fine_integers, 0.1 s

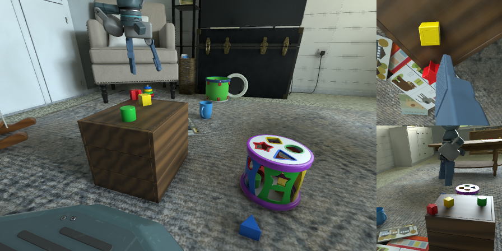R 613 190 376, 8 8 -99, -58 81 2, 71. Camera 70 -179 443, 87 28 -40, 31 -95 1
61311,19013,37592,-9263,28900,821,7100

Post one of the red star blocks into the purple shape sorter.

63401,22431,35407,-11265,27823,1050,7100
